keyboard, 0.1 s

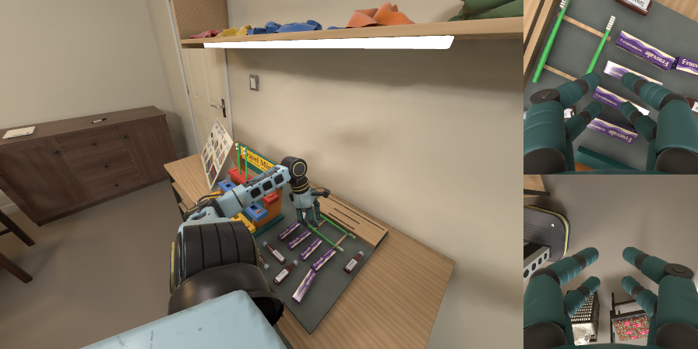R 473 331 -478, 2 100 -1, 58 -2 -81, 24, tips 19 -20 131, 19 20 131, -19 20 131, -19 -20 131. L 182 522 474, 36 91 -19, -44 -1 -90, 20, tips 19 18 131, 19 -18 131, -19 -18 131, -19 18 131. Base. Head 70 34. Camera 647, 0 56 83, 100 0 0

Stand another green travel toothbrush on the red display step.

L> d9 f7 i2 e3 j3
